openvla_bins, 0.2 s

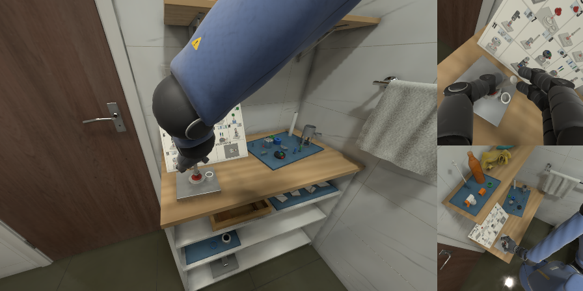R -93 39 543, -18 19 97, 63 -73 26, 24, tips 0 -24 176, 15 23 178, -15 23 178. Base. Head 16 31. Camera 461, 0 -86 -51

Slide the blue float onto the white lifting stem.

129 123 121 128 128 128 61 128 120 128 128 136 128 128 135 128 128 128 128 128 128
